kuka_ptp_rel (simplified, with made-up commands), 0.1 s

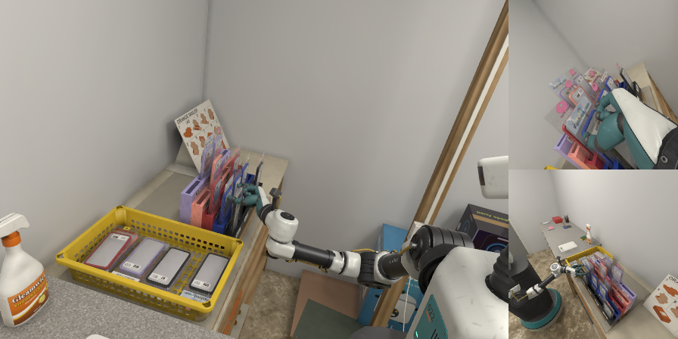R joints 3 40 103 -38 -56 153, 524 -516 1066, 97 -16 -16, -14 -98 13, 40, tips 14 19 123, 21 42 63, 4 104 126, -10 38 59, -21 38 54. Torso joints 341. Base. Camera 368 437 1650, 9 -89 -45, -98 -17 13

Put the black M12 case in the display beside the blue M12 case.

PTP_REL {A1 -0.17, A2 -0.14, A3 -0.34, A4 -0.41, A5 0.32, A6 0.44}
GRIP(24.9)
